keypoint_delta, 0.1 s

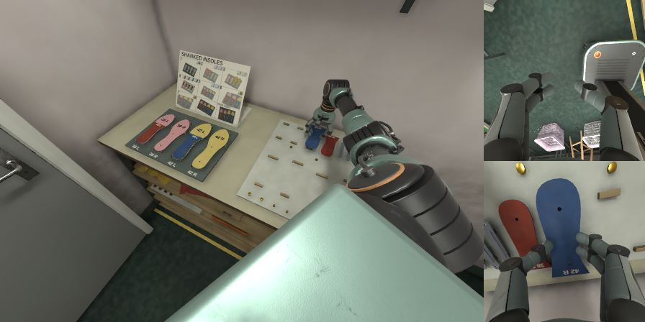R 356 614 641, 0 100 0, -83 0 56, 34, tips 0 -26 145, 12 25 147, -12 26 147. L -327 738 -121, -9 99 -10, 86 12 49, 30, tips 0 24 145, 12 -23 147, -12 -23 147. Base. Head -36 52. Camera 1512, 0 79 61, 100 0 0

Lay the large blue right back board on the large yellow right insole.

R495500499489500509513500492t500515495i500487496m500487496 L500500500500500500500500500t500500500i500500500m500500500 B500500500
